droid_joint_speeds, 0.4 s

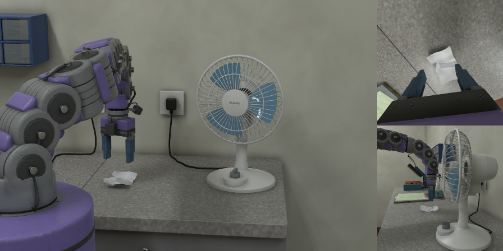R joints 26 24 -27 5 14 27 -154, 669 144 79, 0 1 -100, -5 -100 -1, 72. Torso joints 145. Base. Camera -923 -821 638, 88 40 -24, 42 -91 0

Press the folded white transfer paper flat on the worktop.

[-0.08, -0.04, 0.03, 0.07, 0.09, -0.05, 0.34, 0.24, 0.000, 0.000, 0.000, 0.000]
